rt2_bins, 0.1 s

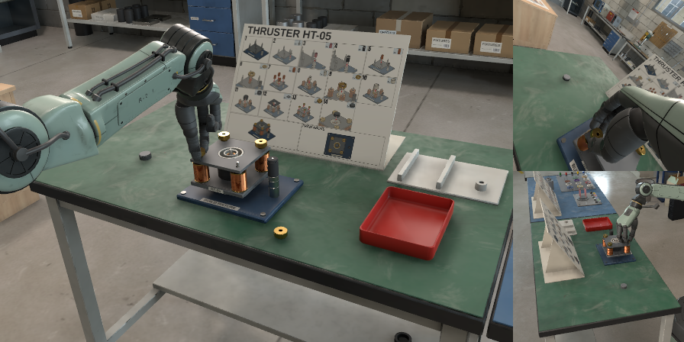R 588 184 112, -1 0 -100, 73 69 0, 15, tips 20 39 148, 31 72 150, 8 76 150, -13 49 75. Base. Camera 18 -589 565, 60 64 -47, 71 -71 -5

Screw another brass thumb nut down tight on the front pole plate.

0 127 128 128 128 128 106 254 128 128 128 128 128 128 128 128 128 128 128 127 128 128 128
